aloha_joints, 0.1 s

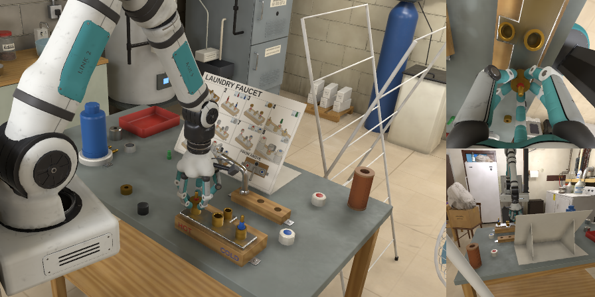R joints -12 26 124 0 30 -143, 474 88 942, 0 0 -100, -90 43 0, 33, tips 0 -25 147, 23 -7 148, 14 20 147, -14 20 148, -24 -8 147. Torso joints 756. Base. Camera -124 -728 1609, 57 69 -45, 79 -61 6
[-0.206, 0.446, 2.173, 0.004, 0.526, -2.493, 0.21, 0.000, -0.025, 0.147, 0.023, -0.007, 0.148, 0.014, 0.020, 0.147, -0.014, 0.020, 0.148, -0.024, -0.008, 0.147, 0.756, 0.000, 0.000, 0.000]

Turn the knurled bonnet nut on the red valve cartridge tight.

[-0.207, 0.447, 2.172, 0.005, 0.526, -2.309, 0.11, 0.000, -0.023, 0.146, 0.019, -0.007, 0.145, 0.011, 0.015, 0.145, -0.012, 0.016, 0.145, -0.020, -0.007, 0.145, 0.756, 0.000, 0.000, 0.000]
